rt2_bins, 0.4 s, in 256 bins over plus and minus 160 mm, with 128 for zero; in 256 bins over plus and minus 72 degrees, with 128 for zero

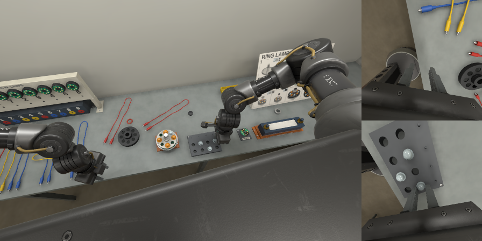R 358 -274 829, 0 0 -100, 98 -19 0, 21. L 329 270 872, 0 0 -100, 89 -45 0, 38. Base. Head -15 60. Camera 115 -17 1544, 48 -13 -87, -26 -97 0

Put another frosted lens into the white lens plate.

0 128 128 137 128 128 128 227 128 128 128 128 128 128 166 128 128 128 128 128
